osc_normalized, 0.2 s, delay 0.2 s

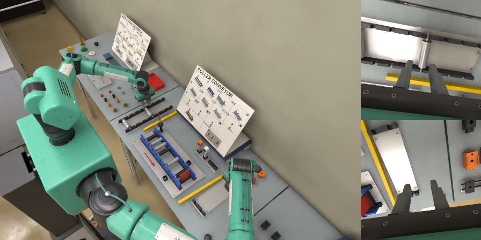R 518 -377 178, -1 -1 -100, -8 -100 1, 36. L 532 360 92, -1 0 -100, 100 -1 -1, 31. Base. Camera 79 -618 1217, 37 52 -77, 80 -60 -1

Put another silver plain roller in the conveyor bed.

[0.000, 0.000, 0.000, 0.000, 0.000, 0.000, 0.35, 0.000, 0.000, 0.000, 0.000, 0.000, 0.000, 0.44, 0.000, 0.000, 0.000]
